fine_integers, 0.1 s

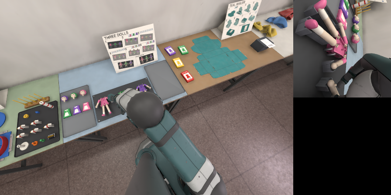R -7 633 847, 39 35 -85, -67 75 1, 9, tips 15 30 124, 15 64 126, 7 44 71. Base. Head 53 66. Camera -24 221 1601, 24 33 -91, 80 -60 0
-683,63283,84715,-9306,24455,2722,850,1533,3028,12432,1530,6356,12589,652,4400,7142,0,0,0,9297,11509

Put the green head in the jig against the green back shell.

-684,63303,86920,-9299,24454,2712,865,1529,2972,12457,1518,6355,12585,652,4399,7344,-9,0,4,9285,11503
